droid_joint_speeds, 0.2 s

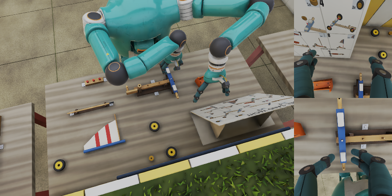R joints 123 23 -72 110 -82 92 24, 308 96 911, 1 -2 -100, 0 -100 2, 40, tips 0 -29 145, 12 28 147, -12 27 146. L joints 130 79 -85 116 -91 79 -24, 543 200 1006, 42 0 -91, 0 -100 0, 126, tips 0 75 145, 12 -74 147, -12 -74 147. Torso joints 389. Base. Camera 769 -159 1715, -38 10 -92, 26 96 0

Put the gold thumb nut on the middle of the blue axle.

[-0.02, 0.19, -0.05, -0.02, -0.05, 0.02, 0.33, 0.75, 0.000, 0.032, 0.005, 0.000, -0.038, 0.002, 0.000, -0.029, 0.005, 0.00, -0.01, 0.00, 0.00, 0.00, 0.00, 0.00, 0.00, 0.000, 0.000, 0.000, 0.000, 0.000, 0.000, 0.000, 0.000, 0.000, 0.000, 0.000, 0.000, 0.00]
